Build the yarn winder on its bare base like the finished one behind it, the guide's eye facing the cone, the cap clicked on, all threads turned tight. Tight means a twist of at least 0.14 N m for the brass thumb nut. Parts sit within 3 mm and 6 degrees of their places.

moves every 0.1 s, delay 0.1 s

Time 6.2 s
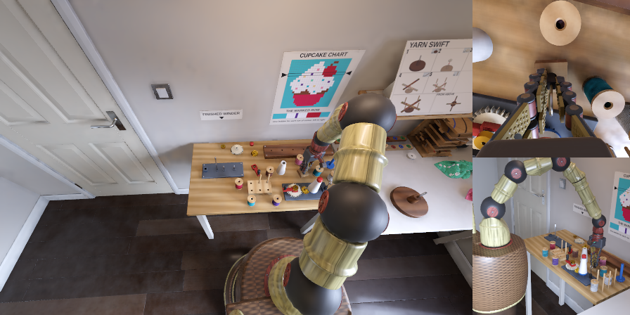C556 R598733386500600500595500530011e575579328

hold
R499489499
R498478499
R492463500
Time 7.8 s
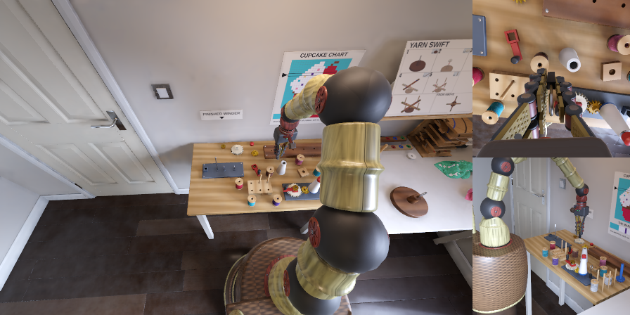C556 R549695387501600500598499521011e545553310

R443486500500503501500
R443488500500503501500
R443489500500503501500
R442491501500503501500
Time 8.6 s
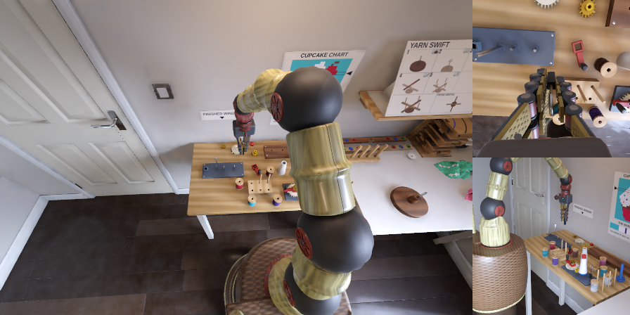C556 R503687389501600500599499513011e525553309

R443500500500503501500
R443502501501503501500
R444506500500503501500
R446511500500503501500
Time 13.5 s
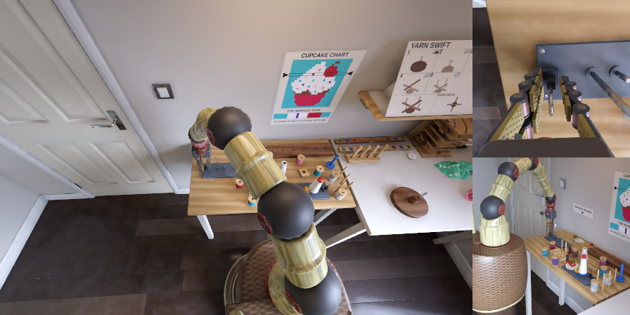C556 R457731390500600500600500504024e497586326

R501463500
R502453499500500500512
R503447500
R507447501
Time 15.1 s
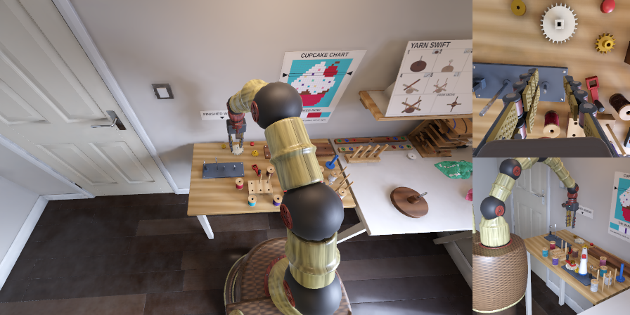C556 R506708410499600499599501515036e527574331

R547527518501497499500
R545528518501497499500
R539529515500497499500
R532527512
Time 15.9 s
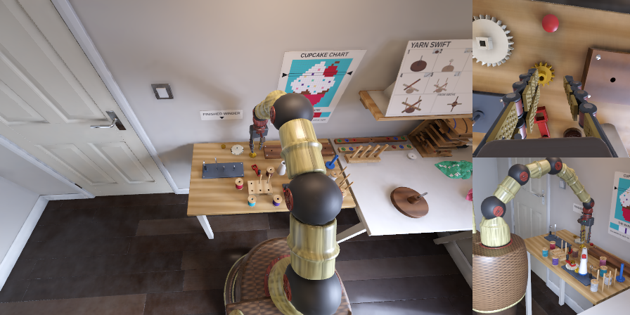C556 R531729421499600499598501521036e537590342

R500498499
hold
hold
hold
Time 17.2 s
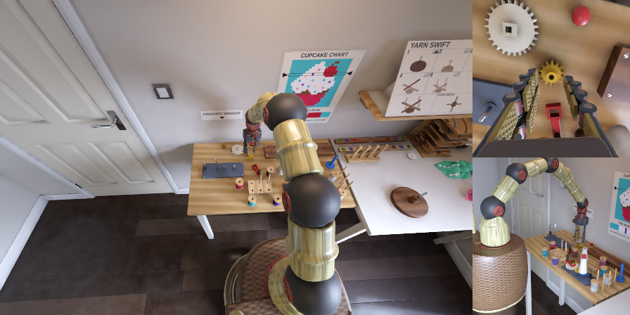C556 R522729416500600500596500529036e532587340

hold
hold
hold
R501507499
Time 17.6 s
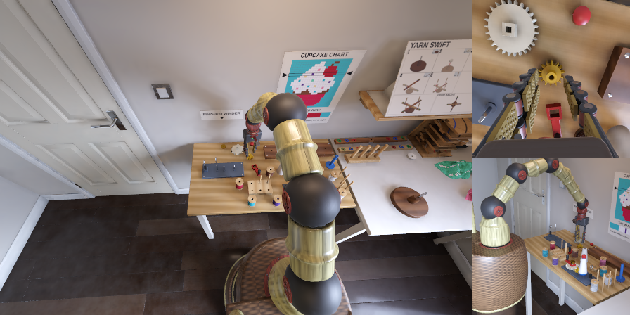C556 R522729416500600500596500529036e532587340

R501516499500500500472
R501520498
R501516500
R501508499
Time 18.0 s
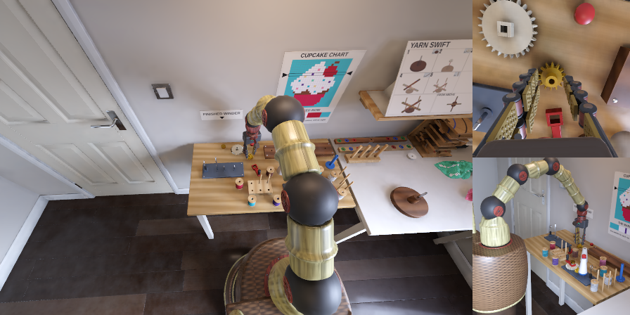C556 R522735416500600499596500529035e532592342

hold
R501498499
hold
hold
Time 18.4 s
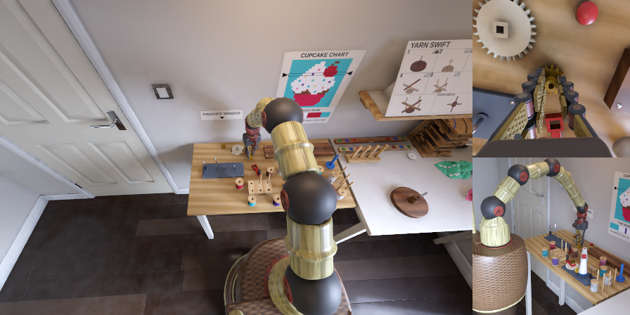C556 R522737416500600500596500529016e532592342

hold
hold
R501490499
R501480499
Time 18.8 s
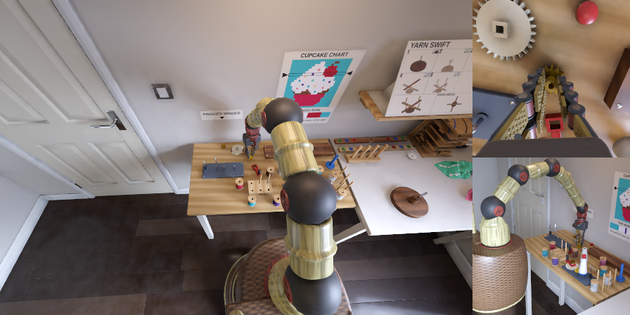C556 R522737416500600500596500529016e532592342

R501468499
R498463496500498500500
R488462491500491500500
R477465484500483500500
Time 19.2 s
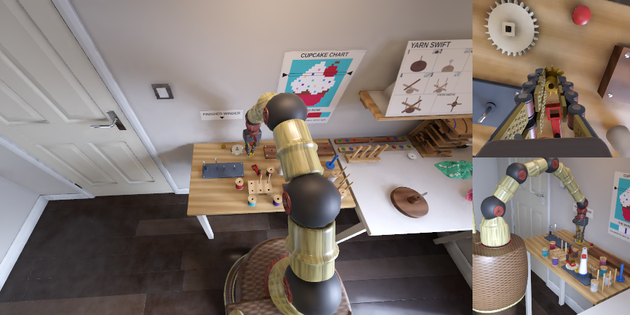C556 R520723414500600500594500534016e531583337

R465473477500475500500
R459482473499470500500
R455491470499468500500
R455497471499467500500
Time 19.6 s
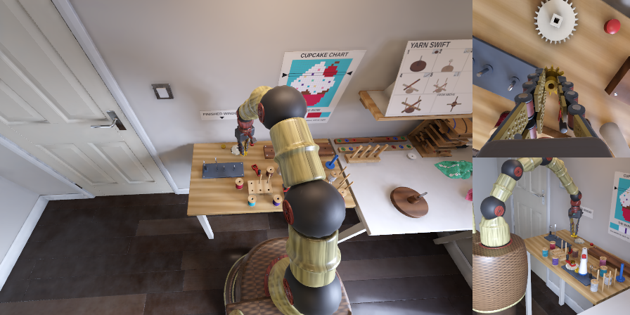C556 R507716407500600500578500562016e524575330

R457502471500468500500
R459505472500470500500
R466508476500475501500
R474509482500481501500
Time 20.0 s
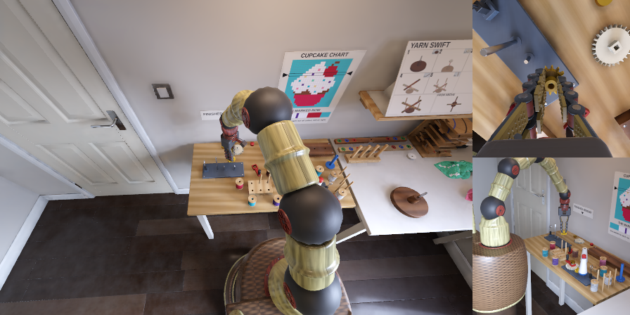C556 R489718395501600500545499589016e515573325

R486512489500488501500
R494512494500494500500
R499507498
hold
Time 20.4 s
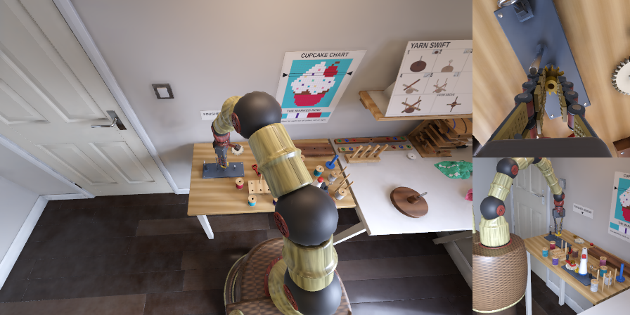C556 R484723392501600500531500595016e512576325

R501498499500500501500
hold
hold
hold
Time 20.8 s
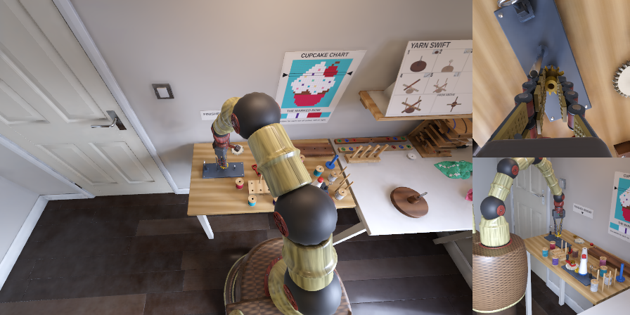C556 R484723392500600500530500595016e512576325

R501499500
R500500500
R500502499
R500503499
R501503499
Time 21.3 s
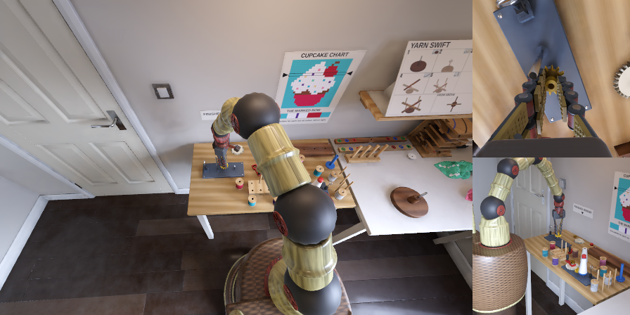C556 R483724392500600500531500595016e511577326

R501503499
R502503499
R501504499
R501504499
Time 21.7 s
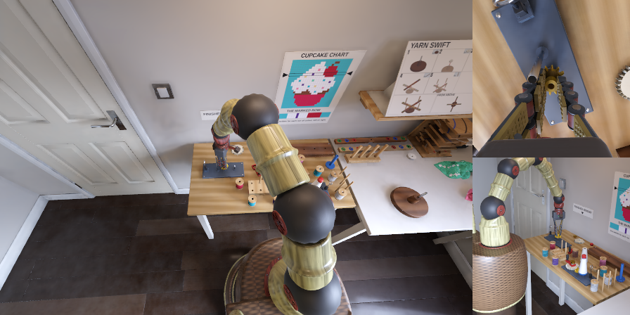C556 R483726392500600500531500595016e511578327

R501504499
R501503499
R501503499
R501504499
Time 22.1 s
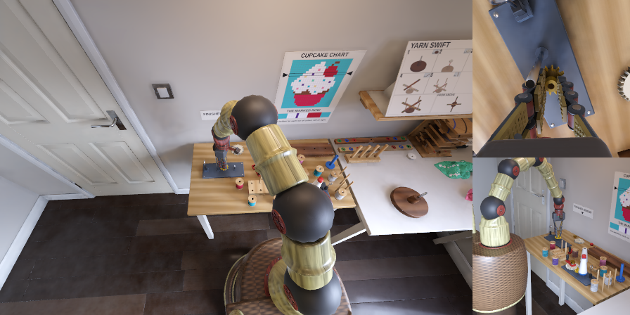C556 R483729392500600500531500595016e511580327

R501504499
R501504499
R501503499
R501503499
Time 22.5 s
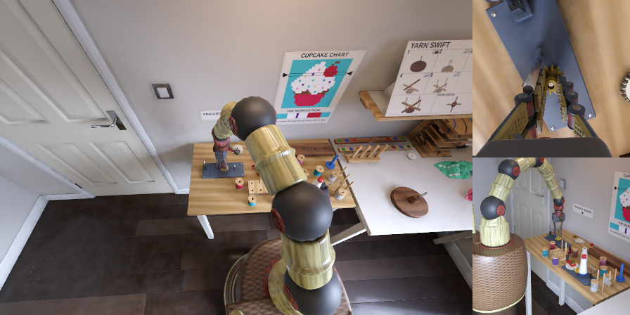C556 R483731392500600500531500595016e511581328

R501503499
R502503499
R502502499
R501501499500500500513
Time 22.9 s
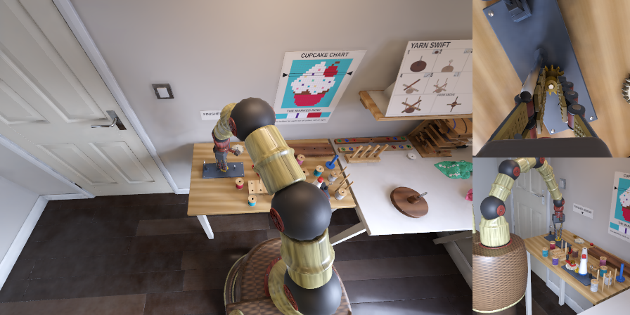C556 R483733392500600500531500595016e510582329

hold
hold
hold
hold
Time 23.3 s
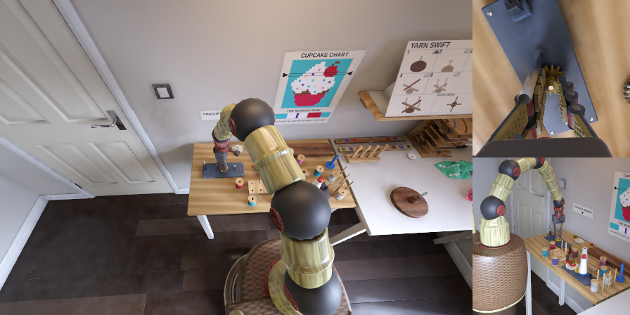C556 R483733392500600500531500595017e510583329

hold
hold
hold
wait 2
R502488499
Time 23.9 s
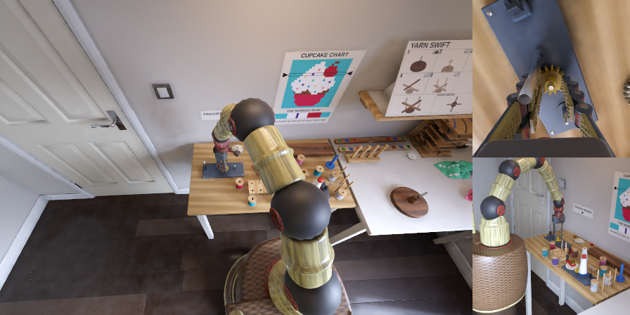C556 R483733392500600500531500595029e510583329

R505478499500500500505
R516467500
R530465500
R544468502
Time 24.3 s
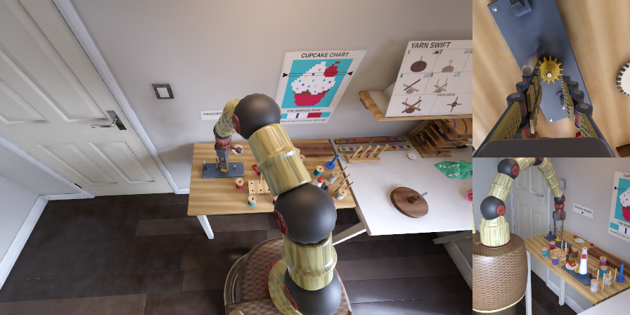C556 R489723392500600500530500595029e515575325

R553474502
R557480501
R558483502
R559486502
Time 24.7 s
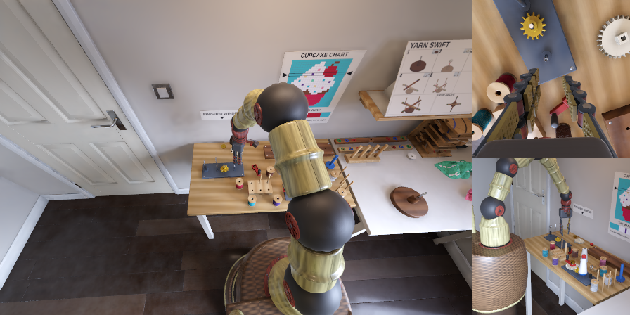C556 R510714393499600500531500595034e527568323

R559488502
R559489502
R560490501
R560491501
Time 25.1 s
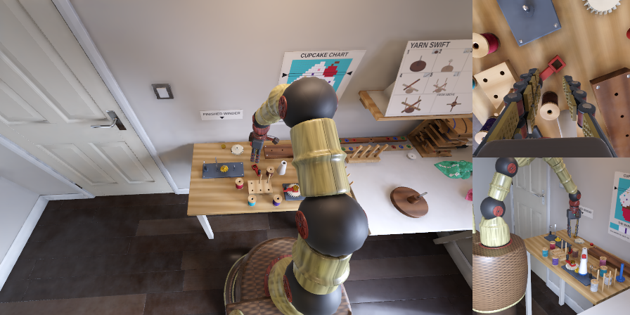C556 R536710394499600500531500595034e539564321

R560492501
R560493502
R560493502
R560494502
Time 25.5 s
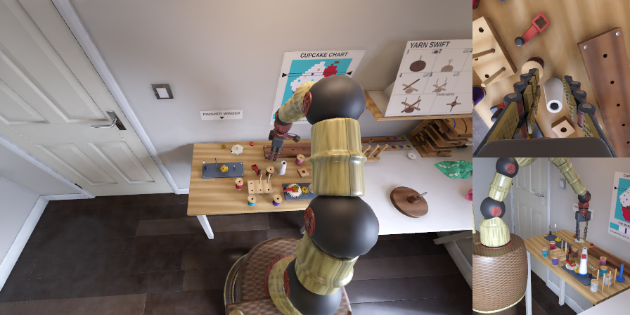C556 R556708394499600500530501595034e551563321

R559494502
R559495502
R559496502
R559496502
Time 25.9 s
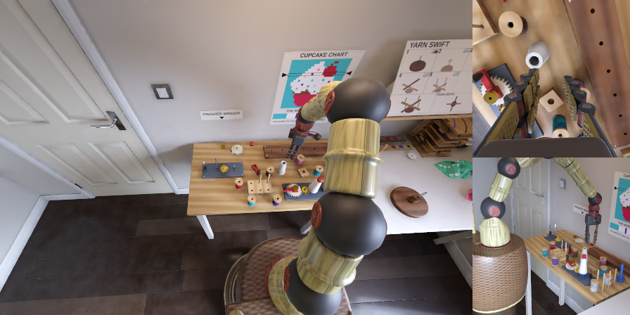C556 R580706395499600500530501595034e562565321

R559496502
R559497501
R559498502
R558499501
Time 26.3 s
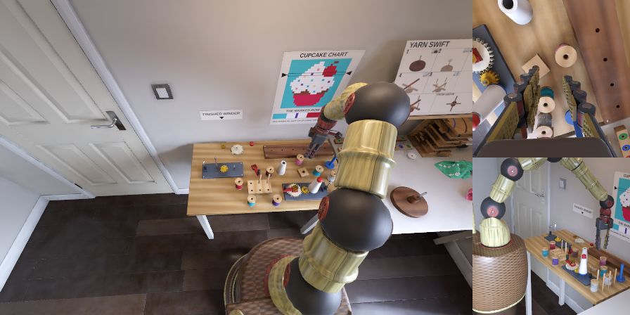C556 R604706396499600500530501595034e574569321

R558499502500500498500
R558499501
R556500501
R549502500
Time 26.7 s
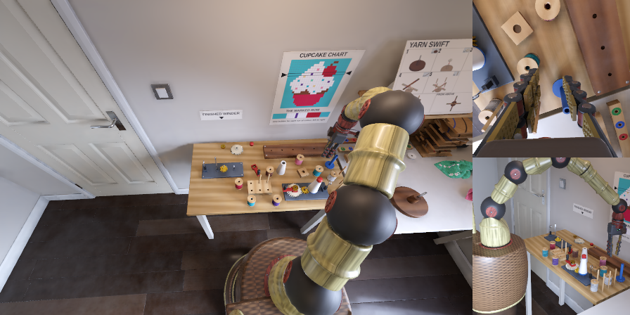C556 R627707397499600499530501595034e586575323

R540503501
R527505501
R516506500
R506503499
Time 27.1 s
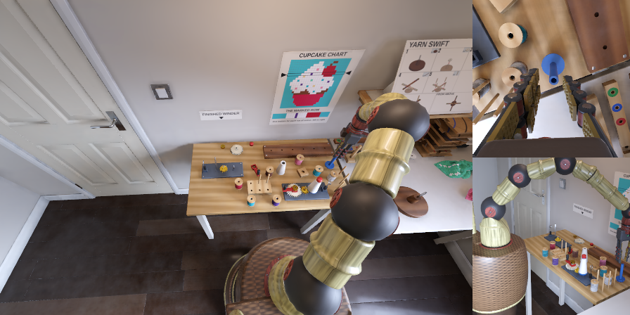C556 R639709397500600499530501595034e592581324

hold
R499498499
hold
hold
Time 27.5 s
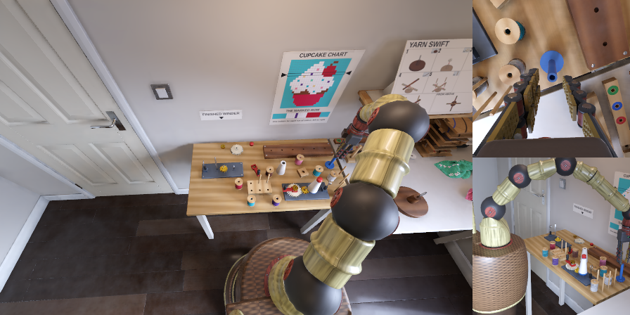C556 R640710397500600500530500595034e593581324

hold
hold
R497497499
hold
hold
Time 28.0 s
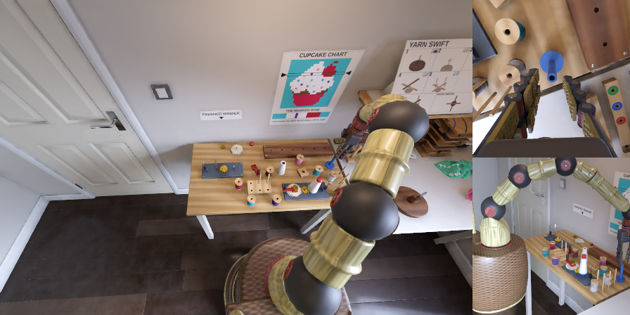C556 R639710397500600500530500595034e592581324

hold
R499508499
R499518500
R499531499
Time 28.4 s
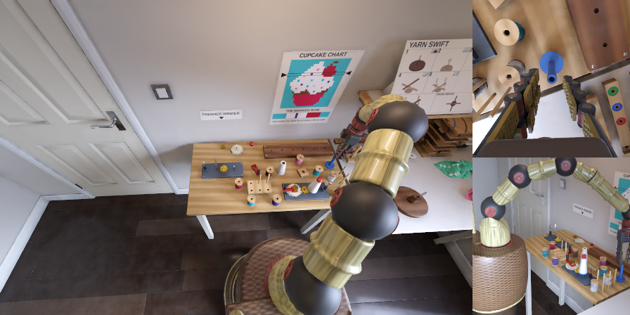C556 R639713398500600499530501595034e593583325

R500535500501500500473
R499532498
R499522499
R499509499
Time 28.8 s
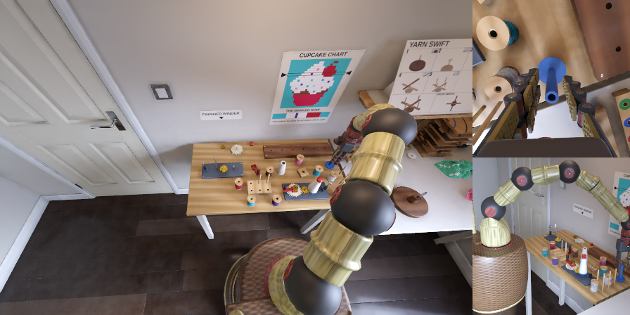C556 R639726398500600500530500595033e595591328

hold
hold
hold
hold
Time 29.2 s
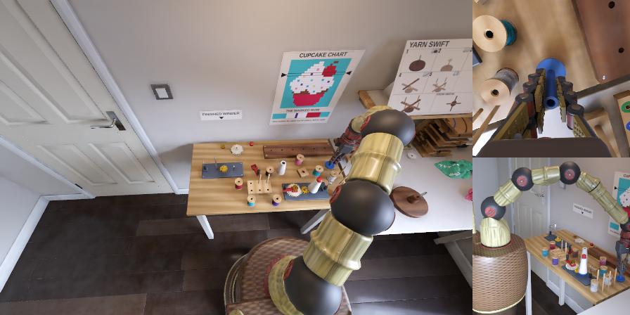C556 R639727398500600500530500595014e595591328

hold
hold
R499488498
R499477498
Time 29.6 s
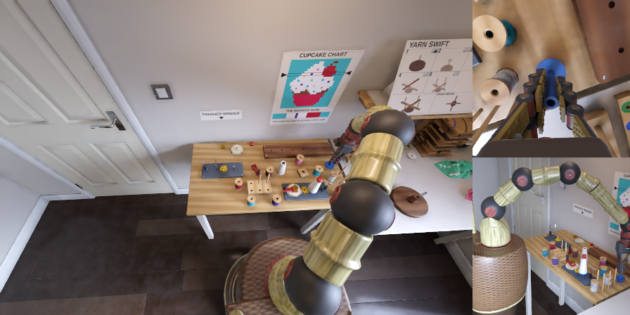C556 R639726397500600500530500595013e595591328

R499465499
R497461499
R486461498
R472465498
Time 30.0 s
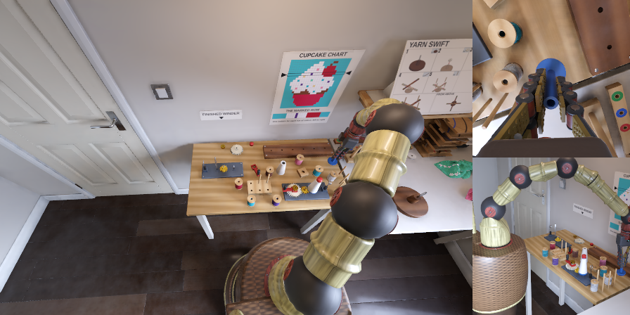C556 R638712398500600501531499595013e592581324

R457471497
R447476497
R443481496
R442483497
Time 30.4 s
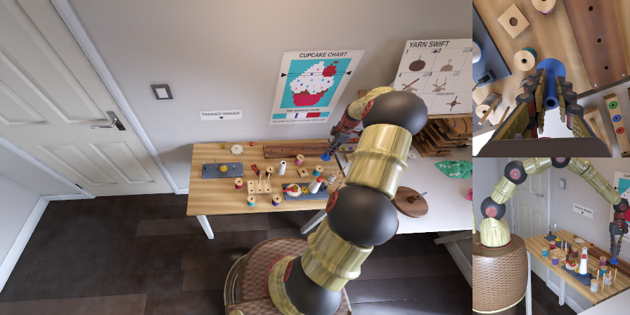C556 R619703397501600501530499595013e580570321

R442485496
R441486496
R441487496
R440488496
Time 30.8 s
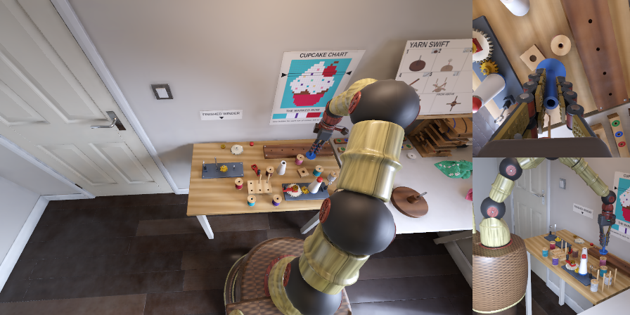C556 R596698396501600500531499595013e568563318

R440489496
R440490497
R441490497
R441490497
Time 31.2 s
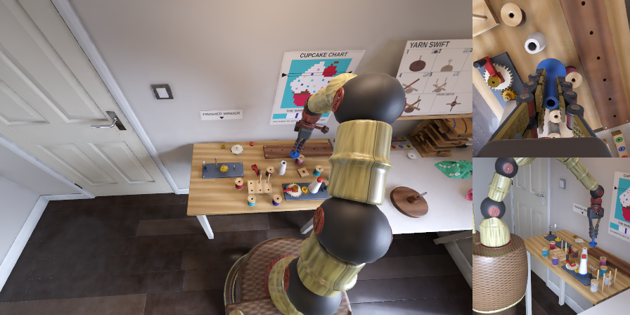C556 R570694395501600500531499595013e557558315

R440490496
R440491496
R441492496
R441493496
